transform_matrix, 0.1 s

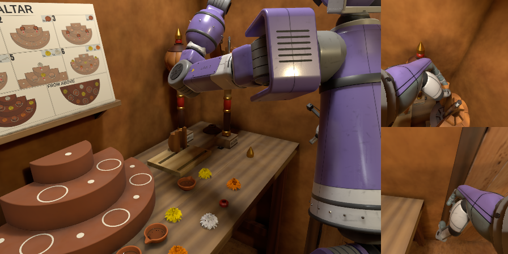R 435 -183 69, 34 22 -91, 54 -84 0, 30, tips 16 16 107, 16 78 108, 6 43 74, -10 40 66. L 628 197 462, 49 -54 -69, -67 -73 9, 2, tips 16 -34 124, 17 -57 126, 7 -45 62, -10 -43 55. Base. Camera -549 451 562, 92 -11 -37, -12 -99 -2
right matrix: 0.768 0.543 0.339 0.435 0.495 -0.840 0.223 -0.183 0.405 -0.003 -0.914 0.069; gripper: 0.030; thumb: 0.016 0.016 0.107; index: 0.016 0.078 0.108; middle: 0.006 0.043 0.074; ring: -0.010 0.040 0.066
left matrix: 0.553 -0.675 0.488 0.628 -0.420 -0.732 -0.536 0.197 0.719 0.092 -0.689 0.462; gripper: 0.002; thumb: 0.016 -0.034 0.124; index: 0.017 -0.057 0.126; middle: 0.007 -0.045 0.062; ring: -0.010 -0.043 0.055
base: 0.000 0.000 0.000

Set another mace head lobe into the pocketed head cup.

right matrix: 0.768 0.543 0.339 0.435 0.496 -0.840 0.223 -0.183 0.406 -0.003 -0.914 0.069
left matrix: 0.552 -0.675 0.490 0.627 -0.419 -0.732 -0.538 0.193 0.721 0.092 -0.686 0.461; gripper: 0.000; thumb: 0.018 -0.049 0.119; index: 0.019 -0.041 0.120; ring: -0.010 -0.044 0.055
